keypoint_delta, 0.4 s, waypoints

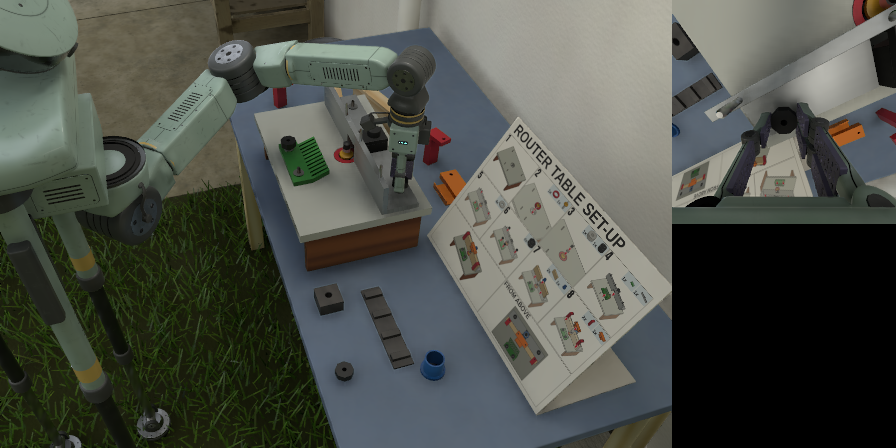R 134 861 986, 0 100 0, 18 0 98, 31. Base. Camera 1030, 0 71 70, 100 -1 0

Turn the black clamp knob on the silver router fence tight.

R500500500490500492510500508 B500500500
